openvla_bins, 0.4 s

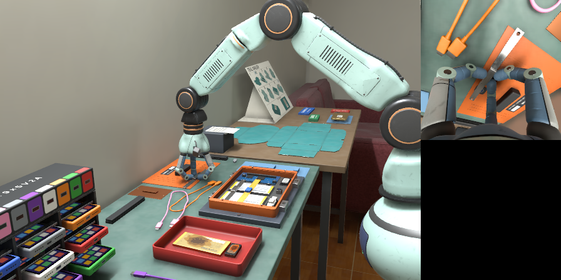R -47 121 1242, 2 96 27, -92 -9 38, 12, tips 0 -17 132, 11 8 131, -11 8 130. Base. Camera 445, -3 -96 -26

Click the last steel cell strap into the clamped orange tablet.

128 117 125 128 128 128 1 128 128 128 128 128 128 128 128 128 128 128 128
